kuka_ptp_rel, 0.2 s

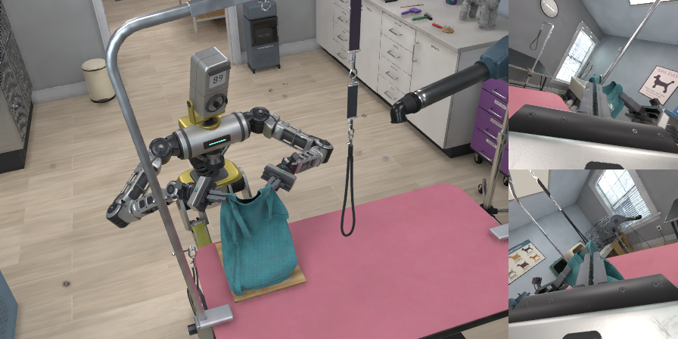R joints 49 52 -34 121 -150 28 66, 544 -149 1191, 83 53 17, 55 -72 -42, 4. L joints 67 36 -60 106 0 -15 -90, 563 4 1184, 66 -71 26, -75 -58 31, 4. Torso joints 375. Base. Camera 1774 -573 2189, -75 33 -57, 45 89 -8

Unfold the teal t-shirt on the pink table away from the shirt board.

R: PTP_REL {A1 -6.66, A2 -1.09, A3 4.90, A4 4.22, A5 -0.68, A6 2.09, A7 -0.76}
R: GRIP(0.0)
L: PTP_REL {A1 -3.68, A2 1.73, A3 1.18, A4 4.19, A5 -1.29, A6 -1.33, A7 0.32}
L: GRIP(5.3)
